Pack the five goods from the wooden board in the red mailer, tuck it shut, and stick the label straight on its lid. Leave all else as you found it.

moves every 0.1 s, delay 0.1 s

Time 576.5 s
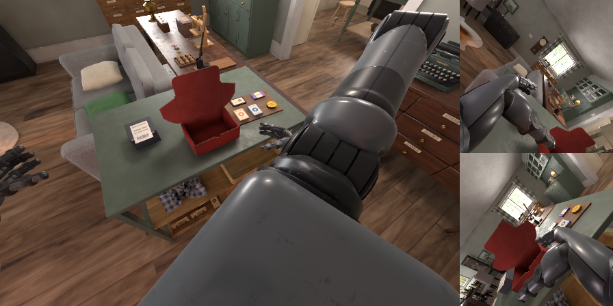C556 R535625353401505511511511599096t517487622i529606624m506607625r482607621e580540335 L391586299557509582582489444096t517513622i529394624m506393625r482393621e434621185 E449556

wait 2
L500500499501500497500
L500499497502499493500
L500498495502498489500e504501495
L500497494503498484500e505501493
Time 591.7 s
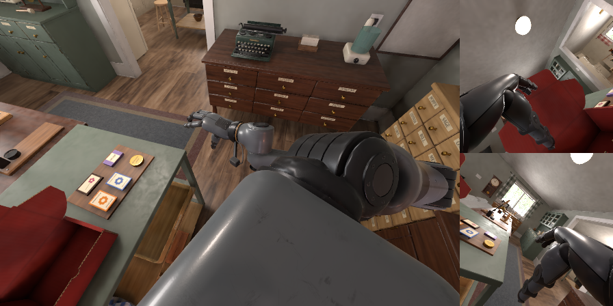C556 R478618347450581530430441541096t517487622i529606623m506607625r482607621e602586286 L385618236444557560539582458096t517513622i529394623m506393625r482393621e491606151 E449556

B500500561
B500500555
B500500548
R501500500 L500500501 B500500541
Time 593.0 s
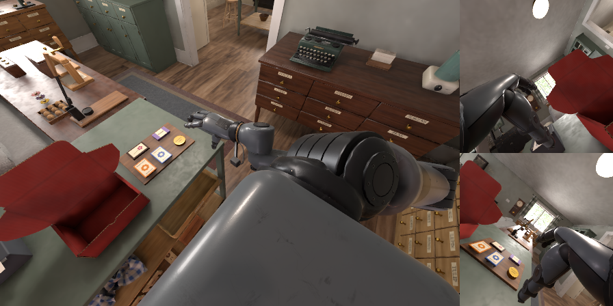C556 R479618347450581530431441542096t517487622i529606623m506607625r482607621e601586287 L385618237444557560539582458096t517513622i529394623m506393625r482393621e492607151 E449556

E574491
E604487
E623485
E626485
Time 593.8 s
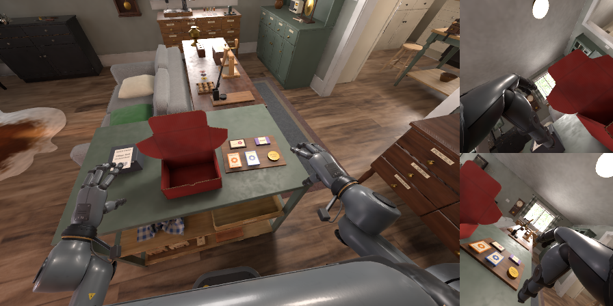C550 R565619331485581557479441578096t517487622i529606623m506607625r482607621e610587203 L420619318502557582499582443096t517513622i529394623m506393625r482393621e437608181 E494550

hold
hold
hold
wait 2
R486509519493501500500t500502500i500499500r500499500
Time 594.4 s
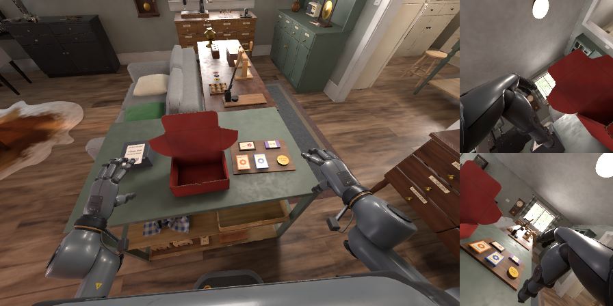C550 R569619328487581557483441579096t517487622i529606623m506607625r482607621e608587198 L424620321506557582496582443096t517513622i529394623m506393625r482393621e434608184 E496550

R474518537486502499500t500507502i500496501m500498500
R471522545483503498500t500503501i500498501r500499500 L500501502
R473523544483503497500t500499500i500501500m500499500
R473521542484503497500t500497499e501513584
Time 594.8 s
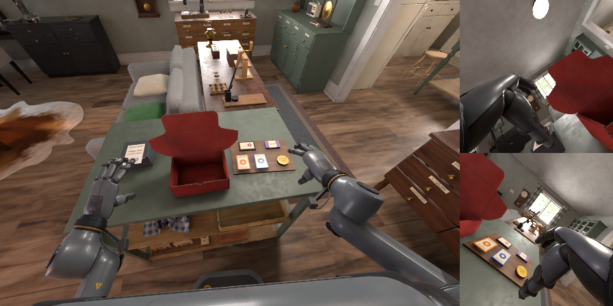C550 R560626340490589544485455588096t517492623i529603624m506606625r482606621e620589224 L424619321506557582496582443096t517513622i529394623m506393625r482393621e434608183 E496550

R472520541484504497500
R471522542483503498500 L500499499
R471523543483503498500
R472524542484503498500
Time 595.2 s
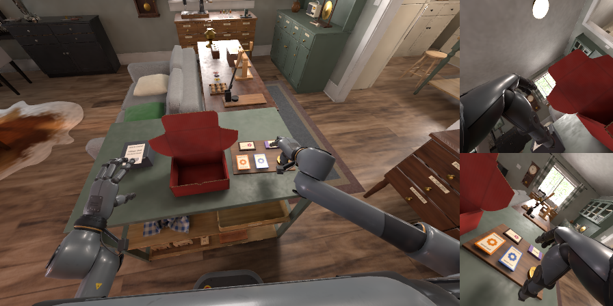C550 R548638360497598518489482598096t517489622i529605624m506606625r482606621e613598265 L424619321506557582496582443096t517513622i529394623m506393625r482393621e435608184 E496550

R474525536486502498500
R482529524491501499500 L499500499
R491531511496500500500
R497522502
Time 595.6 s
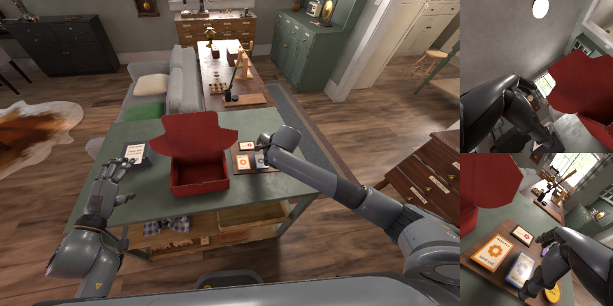C550 R540647371500600501491499600096t517489622i529605624m506606625r482606621e603601279 L424620321506557582496582443096t517513622i529394623m506393625r482393621e435608183 E496550

R500508500
L501500500
R500501500500501500500
hold
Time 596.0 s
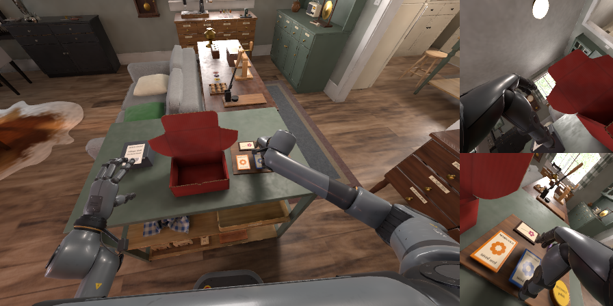C550 R539653373500600500491500600096t517489622i529605624m506606625r482606621e601603279 L424619321506557582496582443096t517513622i529394623m506393625r482393621e434608184 E496550

R499500500500500500500
hold
R500501498
R501502497
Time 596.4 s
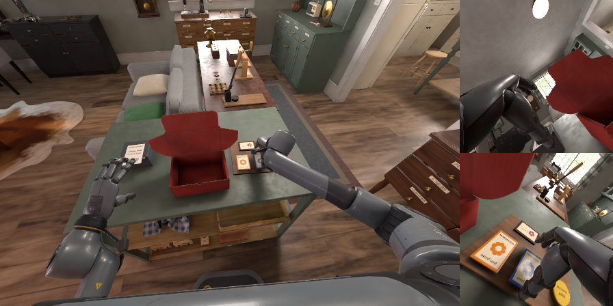C550 R539653372500600500491500600096t517489622i529605624m506606625r482606621e601603279 L424620321506557582496582443096t517513622i529394623m506393625r482393621e434608184 E496550

R501503496
R501503496
R501504496
R501504497
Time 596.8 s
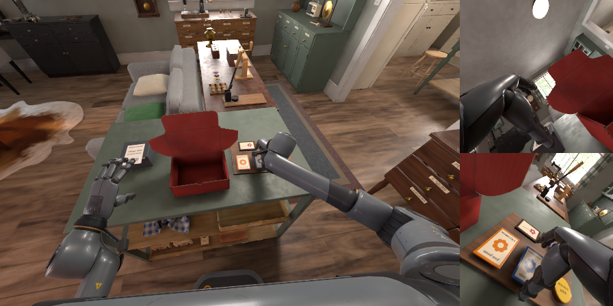C550 R539655371500600500491500600096t517489622i529605624m506606625r482606621e601603278 L424620321506557582496582443096t517513622i529394623m506393625r482393621e434608184 E496550

R500504499
R500504500
R500505500
R500506500
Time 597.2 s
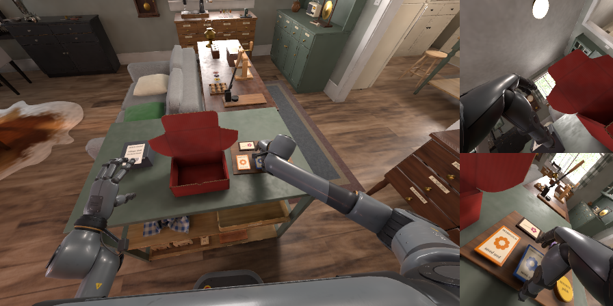C550 R539656370500600500491500600096t517489622i529605624m506606625r482606621e601604277 L424620321506557582496582443096t517513622i529394623m506393625r482393621e435608183 E496550

R500505500
R500505500
R500505500
R500505499
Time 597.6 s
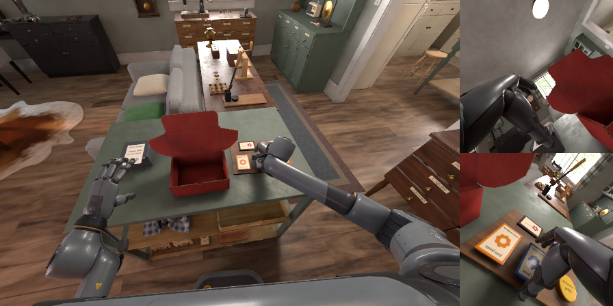C550 R539659370500600500491500600096t517489622i529605624m506606625r482606621e601605277 L424620321506557582496582443096t517513622i529394623m506393625r482393621e434608183 E496550

R500505500
R500505500
R500505500
R500505500
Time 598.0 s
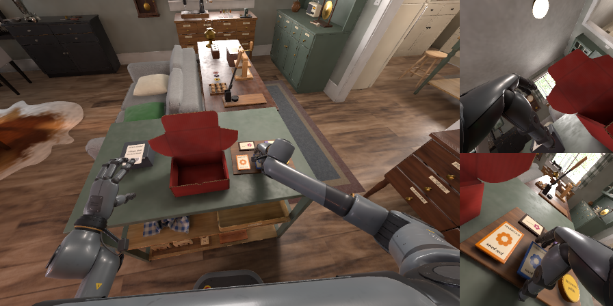C550 R539661370500600500491500600096t517489622i529605624m506606625r482606621e600605276 L424620321506557582496582443096t517513622i529394623m506393625r482393621e434608183 E496550

R500505500
R500500500
hold
hold
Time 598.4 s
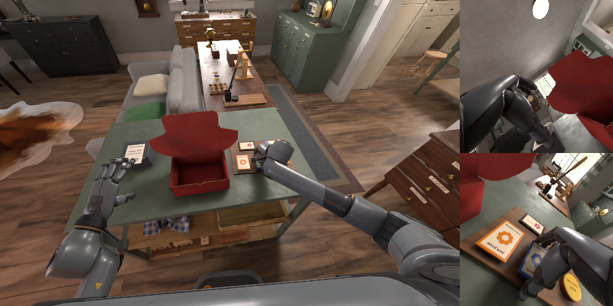C550 R539662370500600500491500600096t517489622i529605624m506606624r482606621e600606276 L424620321506557582496582443096t517513622i529394623m506393625r482393621e435608184 E496550

hold
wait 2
R502498501500501500500t500508501i500497501m500496500r500497500
R503496502t500510501i500495501m500495500r500495500
Rt500509501m500495500
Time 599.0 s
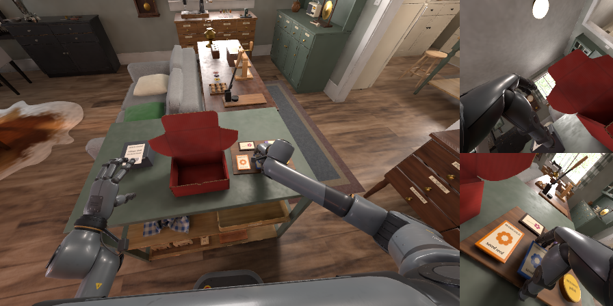C550 R540661370500600500492500600096t517490623i529605624m506605625r482605621e600606276 L424620321506557582496582443096t517513622i529394623m506393625r482393621e435608184 E496550

Rt500507500i500495500m500495500r500495500
R500499500t500506500i500496500m500495500r500495500
Rt500501500m500495500r500495500
Rt500506500m500499500r500495500
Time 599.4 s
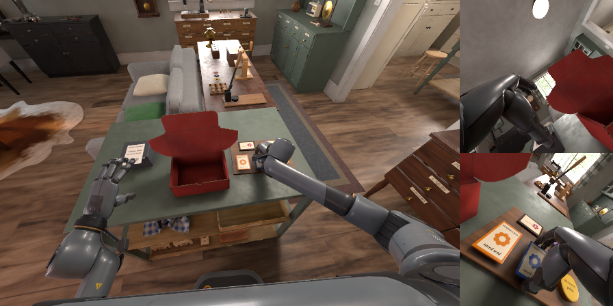C550 R540660371500600500492500600082t517500623i528598625m506599624r483598621e600605277 L424620321506557582496582443096t517513622i529394623m506393625r482393621e434608184 E496550

Rt500512501i500495501m500498500
Rt500519501i500492502m500497501
Rt500519501i499491502m500495501
Rt501518500i499490501m500493500r500497500
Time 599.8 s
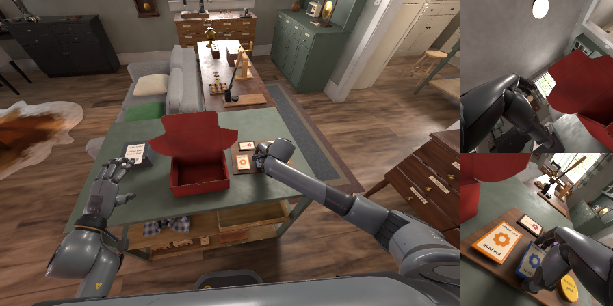C550 R540660371500600500492500600080t517502624i528598625m506599624r483595621e600605277 L424620321506557582496582443096t517513622i529394623m506393625r482393621e434608183 E496550

Ri499489501
hold
Rr500497500
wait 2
R500485499
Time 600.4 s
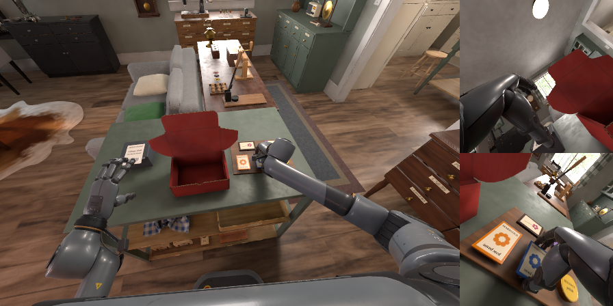C550 R540660371500600500492500600079t516502624i528597625m506598624r483594621e600605277 L424620321506557582496582443096t517513622i529394623m506393625r482393621e434608183 E496550

R499470498500498500500
R496470495500493500500
R494479492500489500500
R492486490500486500500
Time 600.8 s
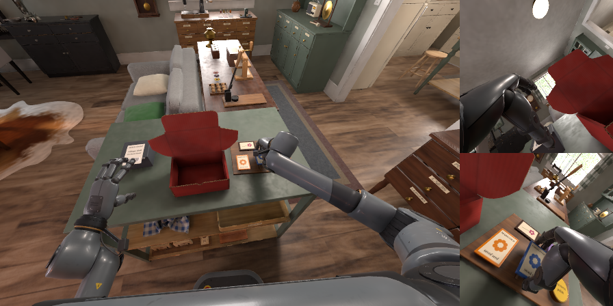C550 R539651370500600500488500599079t516502624i528597625m506598624r483593621e603602277 L424620321506557582496582443096t517513622i529394623m506393625r482393621e435608184 E496550

R491490488500484500500t503518500
R490492486500482500500
R489493486500482500500
R489493487500482500500
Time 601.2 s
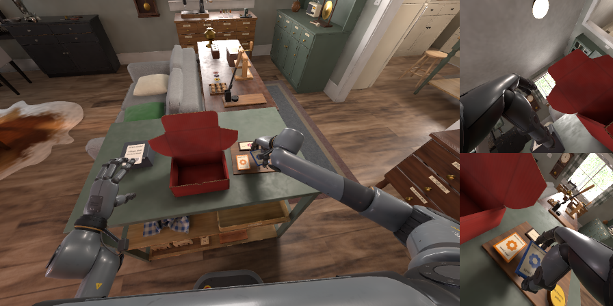C550 R535646364500600500462500592079t518502624i528598625m506598624r483593621e608597277 L424620321506557582496582443096t517513622i529394623m506393625r482393621e435608183 E496550

R490493487500482500500
R489494486500482500500
R488494487500482500500
R487494488500481500500
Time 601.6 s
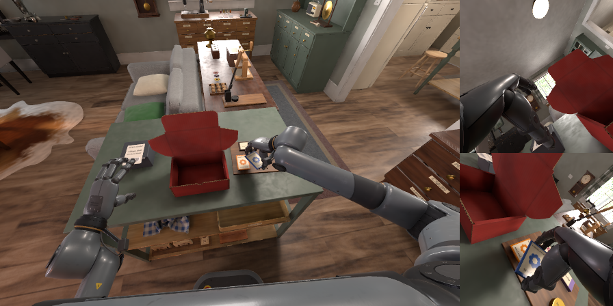C550 R531644359500600500441500581079t518502624i528598625m506598624r483593621e611593277 L424620321506557582496582443096t517513622i529394623m506393625r482393621e435608183 E496550

R485494488500482500500
R483495489500482500500
R481496489500482500500
R477496491500482500500
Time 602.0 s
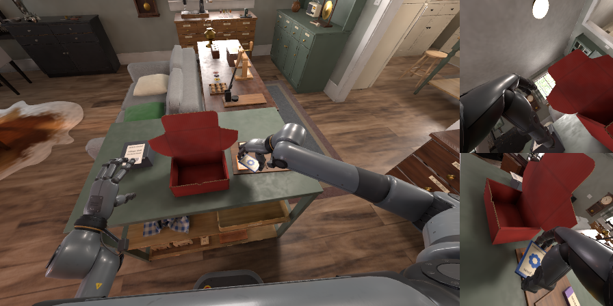C550 R525641354500600500421500561079t518502624i528598625m506598624r483593621e612589281 L424620321506557582496582443096t517513622i529394623m506393625r482393621e434608184 E496550

R473496492500482500500t500518500
R467497494500482500500
R462498496500482500500
R456500498500482500500
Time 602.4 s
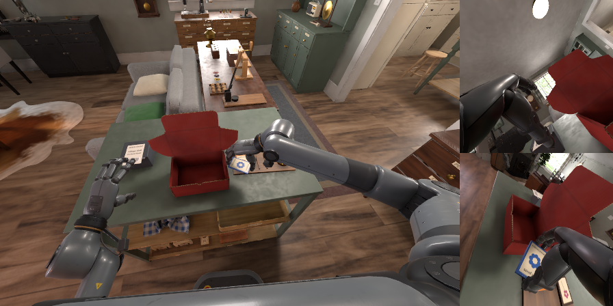C550 R513640350501600500407500537079t517502624i528598625m506598624r483593621e606588288 L424619321506557582496582443096t517513622i529394623m506393625r482393621e434608184 E496550

R452501500500482500500
R449500500500482501500
R449500500500482501500
R450502500501482500500
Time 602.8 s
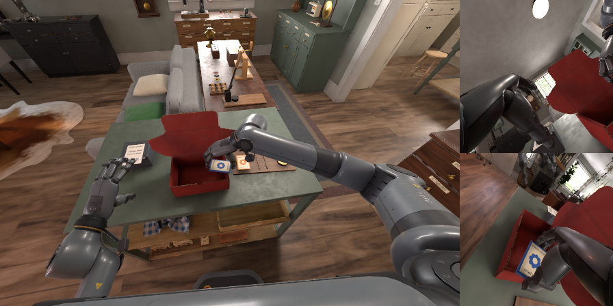C550 R490640350500600500400500506079t517502624i528598625m506598624r483593621e586590303 L424620321506557582496582443096t517513622i529394623m506393625r482393621e435608183 E496550

R454505500501484500500
R468517499500489500500
R482530500500494501500
R494540500
